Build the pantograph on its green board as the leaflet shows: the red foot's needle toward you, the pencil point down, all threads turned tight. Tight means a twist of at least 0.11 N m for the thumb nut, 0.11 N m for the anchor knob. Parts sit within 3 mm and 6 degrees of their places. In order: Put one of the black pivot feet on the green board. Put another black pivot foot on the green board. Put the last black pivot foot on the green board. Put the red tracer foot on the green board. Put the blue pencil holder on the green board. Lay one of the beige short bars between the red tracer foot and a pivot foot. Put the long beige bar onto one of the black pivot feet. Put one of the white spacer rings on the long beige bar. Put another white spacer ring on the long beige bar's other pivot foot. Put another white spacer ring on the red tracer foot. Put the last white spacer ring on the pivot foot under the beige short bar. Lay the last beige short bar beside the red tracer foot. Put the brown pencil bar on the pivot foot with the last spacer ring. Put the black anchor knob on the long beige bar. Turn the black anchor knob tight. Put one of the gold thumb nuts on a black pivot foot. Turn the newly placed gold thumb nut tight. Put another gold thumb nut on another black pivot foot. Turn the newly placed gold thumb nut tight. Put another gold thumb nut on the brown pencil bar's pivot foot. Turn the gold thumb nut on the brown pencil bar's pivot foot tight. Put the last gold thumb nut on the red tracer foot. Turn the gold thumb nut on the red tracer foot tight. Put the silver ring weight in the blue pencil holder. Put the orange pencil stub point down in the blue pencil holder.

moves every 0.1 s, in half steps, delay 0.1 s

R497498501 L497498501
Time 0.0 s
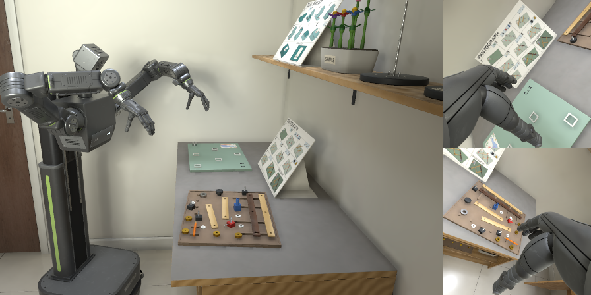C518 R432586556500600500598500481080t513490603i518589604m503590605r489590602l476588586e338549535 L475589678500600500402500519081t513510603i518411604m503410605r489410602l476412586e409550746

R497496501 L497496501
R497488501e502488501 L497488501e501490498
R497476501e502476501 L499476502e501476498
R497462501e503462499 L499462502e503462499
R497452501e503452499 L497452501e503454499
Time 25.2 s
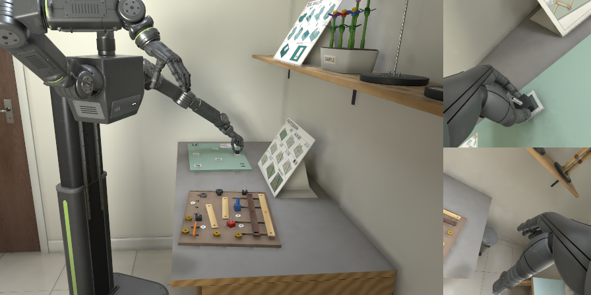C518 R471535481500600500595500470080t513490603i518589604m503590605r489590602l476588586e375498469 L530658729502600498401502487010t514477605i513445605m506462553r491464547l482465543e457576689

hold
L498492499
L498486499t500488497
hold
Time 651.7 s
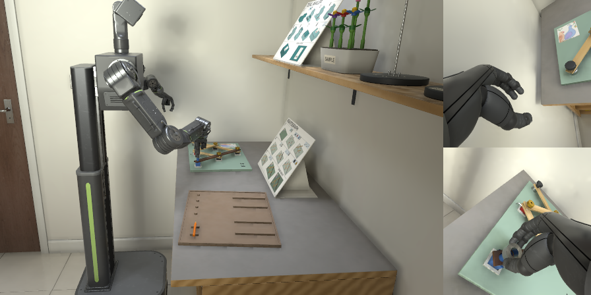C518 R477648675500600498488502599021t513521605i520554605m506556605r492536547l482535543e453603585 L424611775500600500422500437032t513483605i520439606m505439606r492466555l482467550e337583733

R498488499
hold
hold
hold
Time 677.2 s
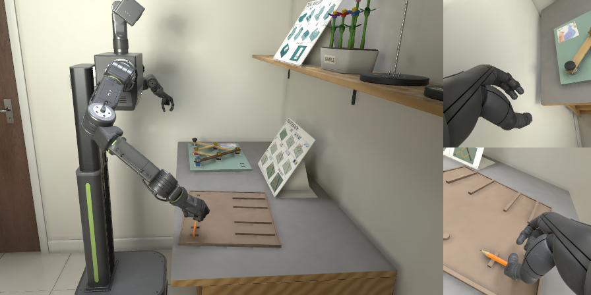C518 R486652517500593537600499502009t515524591i515555591m505536562r492534556l482533550e407571523 L424611774501600500422501437032t513483605i520439606m505439606r492466555l482467550e337583733

hold
hold
hold
hold
hold
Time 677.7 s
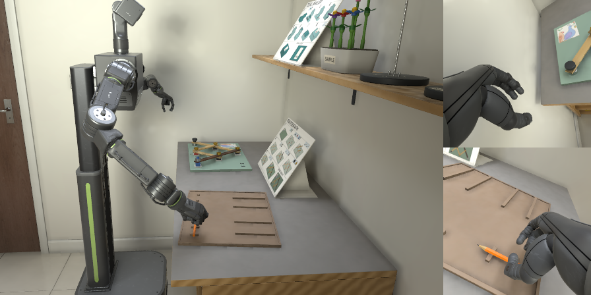C518 R486654516501593537600499501009t515524591i515555591m505536562r492534556l482533550e407573523 L424611774500600500422501437032t513483605i520439606m505439606r492466555l482467550e337583733

R501500505
hold
hold
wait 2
R499524502
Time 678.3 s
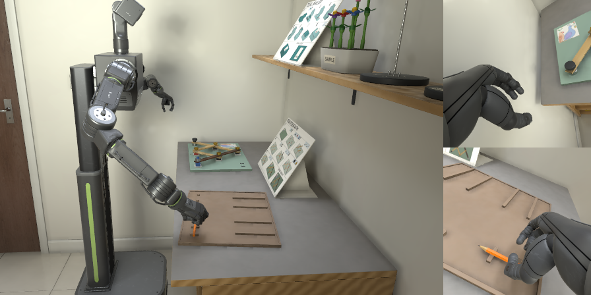C518 R486654517501593537600499501009t515524591i515555591m505536562r492534556l482533550e407573523 L424611774500600500422501437032t513483605i520439606m505439606r492466555l482467550e337583733

R497546501
R498554503
R500544504
R501526503
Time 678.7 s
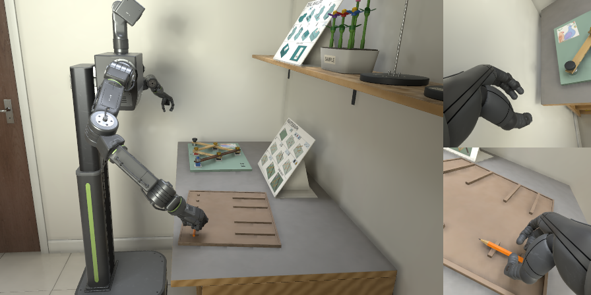C518 R486661517501593538600499501009t515524591i515555591m505536562r492534556l482533550e409580527 L424611774500600500422501437032t513483605i520439606m505439606r492466555l482467550e337583733

R499512502
hold
hold
hold
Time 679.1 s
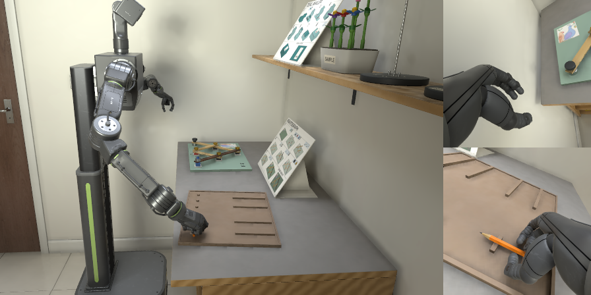C518 R486663517501593537600499501009t515524591i515555591m505536562r492534556l482533550e410582528 L424611774500600500422501437032t513483605i520439606m505439606r492466555l482467550e337583733

hold
R500498500
hold
R498498499
R498498499
hold
R500498500
hold
Rt500503500i500497500
Rt500505500i501495500
hold
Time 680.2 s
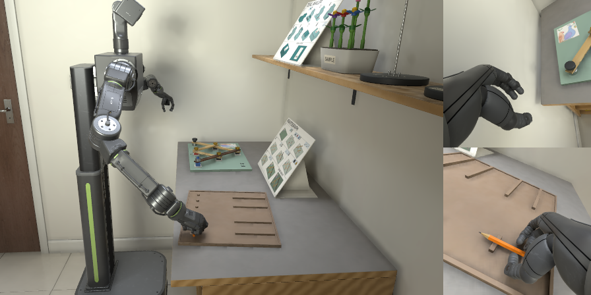C518 R485663517501593537600499501007t515525591i515553592m505536562r492534556l482533550e410581528 L424611774500600500422501437032t513483605i520439606m505439606r492466555l482467550e337583733

Ri501495500
Ri500495500
Rt500501500i500495500
Rt500503500i500495500
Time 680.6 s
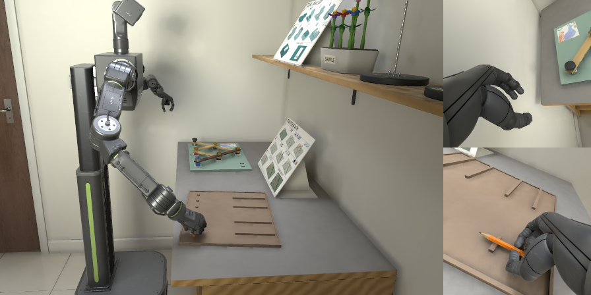C518 R485663517501593537600499501000t515529591i515547592m505536562r492534556l482533550e410581528 L424611774500600500422501437032t513483605i520439606m505439606r492466555l482467550e337583733

Rt500504500i501496500
Rt500500499i500499499
Rt500502498i500497498r500500499l500500499
Rt501505496i501494496m500500497r500500497l501500498
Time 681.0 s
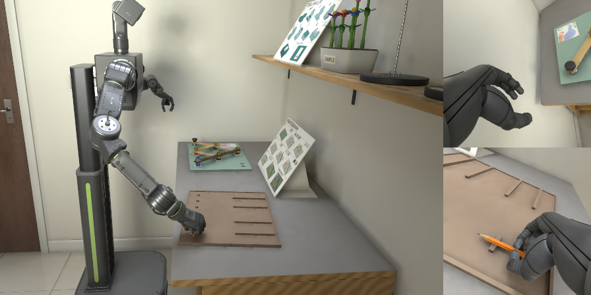C518 R485663517501593537600499501000t514530591i516545592m505536562r492534556l482533550e410581528 L424611774500600500422501437032t513483605i520439606m505439606r492466555l482467550e337583733

Rt501505497i501495497
Rt501506498i501494497l501500498
R500496500t500505498m500500497r500500498l500500498
R500492500r500500498l500500498
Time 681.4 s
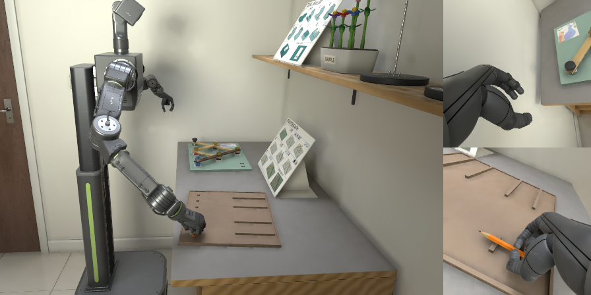C518 R485663517501593537600499501000t515530590i516545592m505536559r492534553l483533548e410581528 L424611774500600500422501437032t513483605i520439606m505439606r492466555l482467550e337583733

R500480500m500500497r500500498l500500498
R499468502
R499454502m500500497r500500498l500500498
R499448502
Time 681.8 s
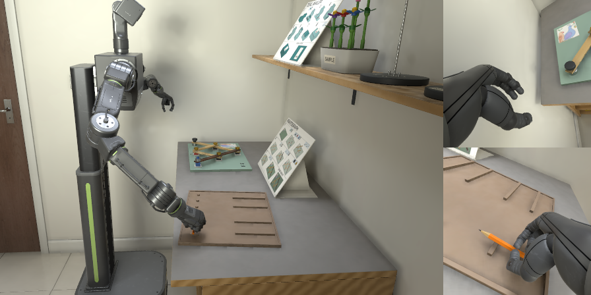C518 R486658516501593537600499501000t515530590i516545592m505537556r492534550l482533546e408577525 L424611774500600500422501437032t513483605i520439606m505439606r492466555l482467550e337583733

R499460502e493458480
Rm500501498r499501498l500501499e500474488
hold
hold
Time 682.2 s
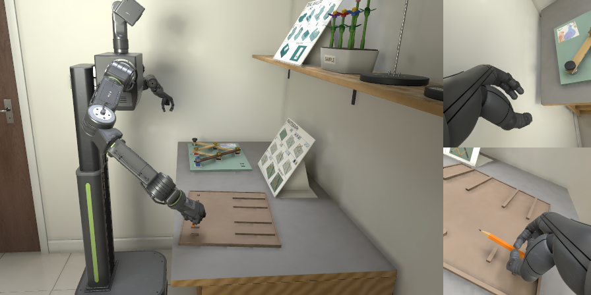C518 R485653516501593537600499501000t515530590i516545592m505537553r492534549l482534544e407572523 L424611774500600500422501437032t513483605i520439606m505439606r492466555l482467550e337583733

hold
Rr500501499l500501499
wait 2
R500500504
hold
R499498502
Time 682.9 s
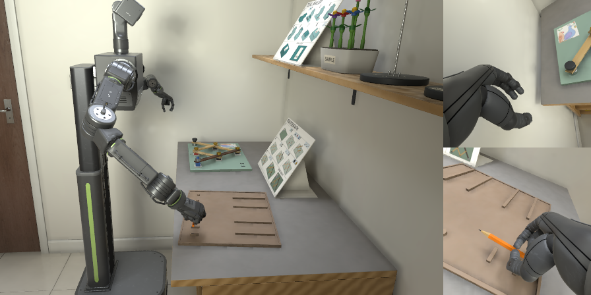C518 R485653517501593537600499501000t515530590i516545592m505538553r491535547l482535543e407572523 L424611774500600500422501437032t513483605i520439606m505439606r492466555l482467550e337583733

hold
R500498500
hold
R503480507497498501500
R507446516496494500500
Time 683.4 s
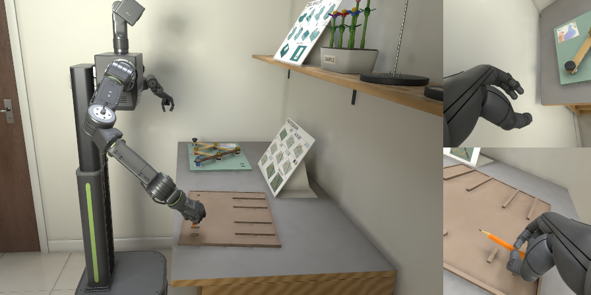C518 R485653517501593537600499501000t515530590i516545592m505538553r491535547l482535543e407571523 L424611774500600500422501437032t513483605i520439606m505439606r492466555l482467550e337583733

R523426547488480500500
R544430594478460498500
R560450629470446496500
R562470639466442494500e558476500
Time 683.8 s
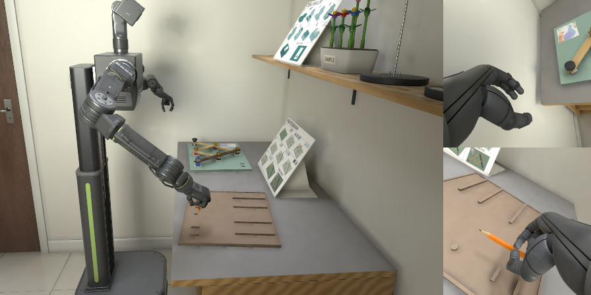C518 R492641530495597525598499521000t515530590i516545592m505538553r491535547l482535543e412557519 L424611774501600501422501437032t513483605i520439606m505439606r492466555l482467550e337583733

R559478635467442489500e541526510
R558482641467438485500
R556482652466434480500
R551482661466432475500
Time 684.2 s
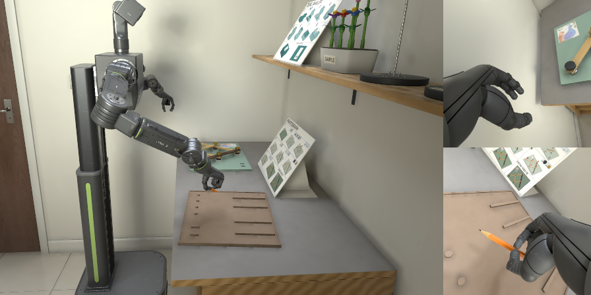C518 R501638555498600503583500556000t515530590i516545592m505538553r491535547l482535543e419564522 L424611774500600500422501437032t513483605i520439606m505439606r492466555l482467550e337583733

R543482666466432471500
R534482667469432465500
R522482667473430463500
R507482665479430462500
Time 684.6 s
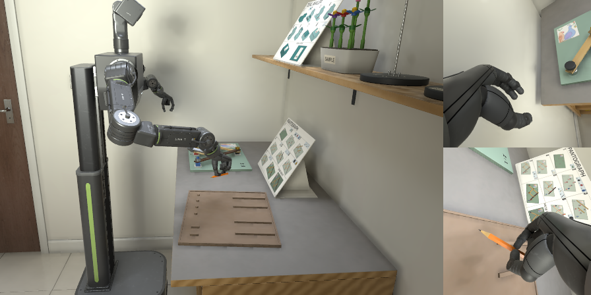C518 R508636580516598487557501582000t515530590i516545592m505538553r491535547l482535543e426576528 L424611774500600500422501437032t513483605i520439606m505439606r492466555l482467550e337583733

R495484665482428459500
R480484663486428457500
R469486661492428455500
R458486657497430454500
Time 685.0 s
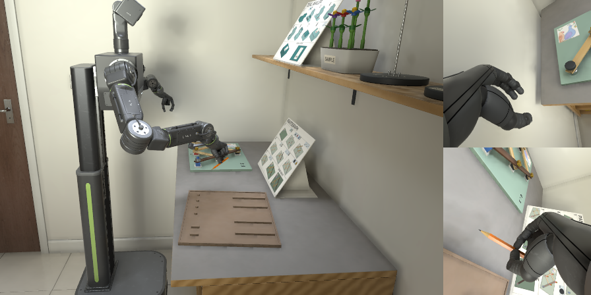C518 R507632613549587493511502599000t515530590i516545592m505538553r491535547l482535543e434589540 L424611774500600500422501437032t513483605i520439606m505439606r492466555l482467550e337583733

R449488651503430455500
R440488648508430456500
R433488644511430458500
R423490641516430461500t501504498i502494495r500501500
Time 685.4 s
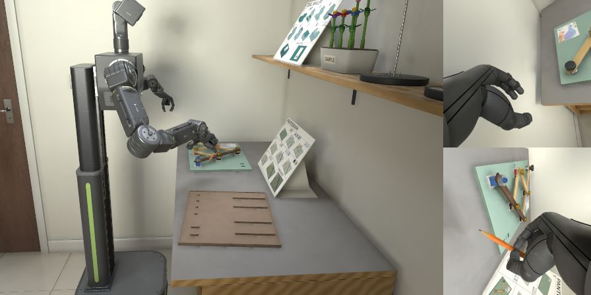C518 R499630638567572517474502596000t515530590i516545592m505538553r491535547l482535543e437593546 L424611774500600500422501437032t513483605i520439606m505439606r492466555l482467550e337583733

R419490636520430463500e535514542
R415490631523430465500
R420496622526436469500
R438518593523450477500
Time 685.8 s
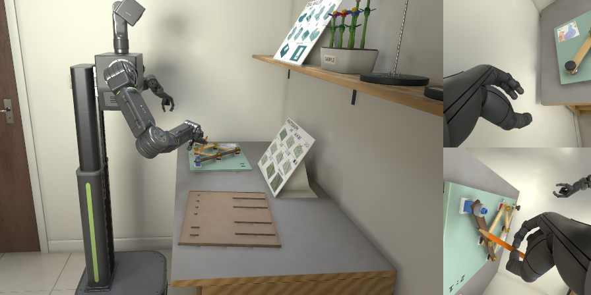C518 R483627667565549558432503574000t515529591i518544591m505538553r492536547l482535543e446596557 L424611775500600500422501437032t513483605i520439606m505439606r492466555l482467550e337583733

R459538562515468486500
R481536528509484493500
hold
hold
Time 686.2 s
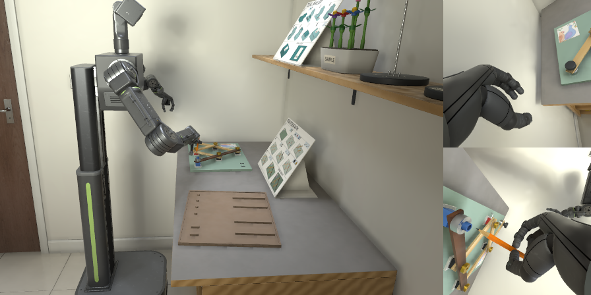C518 R478632676559540570423503563000t515529591i518544591m505538553r492536547l482535543e450596562 L424611775500600500422500437032t513483605i520439606m505439606r492466555l482467550e337583733

R498500496
hold
hold
R502502501502500504500
R504504505505500508500t502506498i499495497
